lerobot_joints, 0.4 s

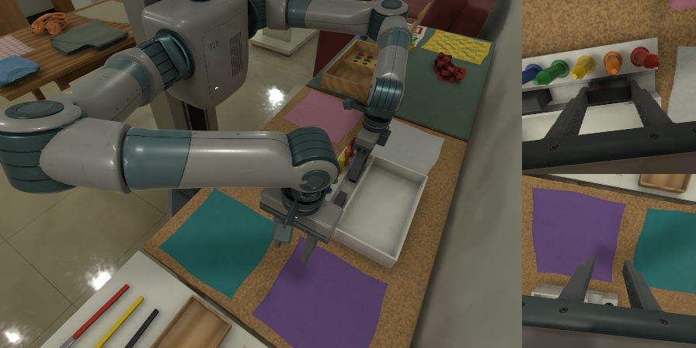R joints 122 56 -120 100 -74 84 -52, 589 -393 168, 0 0 -100, -100 -1 0, 50. L joints 94 16 -98 93 -87 83 76, 606 7 52, 0 0 -100, 0 100 0, 69. Torso joints 573. Base. Camera 685 -657 711, -36 55 -76, 83 55 0
{"right_j1.pos": 121.9, "right_j2.pos": 55.8, "right_j3.pos": -120.1, "right_j4.pos": 100.1, "right_j5.pos": -73.5, "right_j6.pos": 84.2, "right_j7.pos": -51.8, "right_grip.pos": 39, "left_j1.pos": 94.0, "left_j2.pos": 16.0, "left_j3.pos": -98.1, "left_j4.pos": 92.9, "left_j5.pos": -86.9, "left_j6.pos": 82.6, "left_j7.pos": 76.3, "left_grip.pos": 54, "t1.pos": 572.7, "forward.pos": 0.0, "left.pos": 0.0, "turn_left.pos": 0.0}

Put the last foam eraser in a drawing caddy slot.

{"right_j1.pos": 122.0, "right_j2.pos": 55.8, "right_j3.pos": -120.1, "right_j4.pos": 100.1, "right_j5.pos": -73.5, "right_j6.pos": 84.2, "right_j7.pos": -51.8, "right_grip.pos": 39, "left_j1.pos": 93.7, "left_j2.pos": 16.0, "left_j3.pos": -98.2, "left_j4.pos": 92.9, "left_j5.pos": -87.2, "left_j6.pos": 82.3, "left_j7.pos": 76.3, "left_grip.pos": 51, "t1.pos": 572.8, "forward.pos": -0.2, "left.pos": -0.2, "turn_left.pos": 0.0}
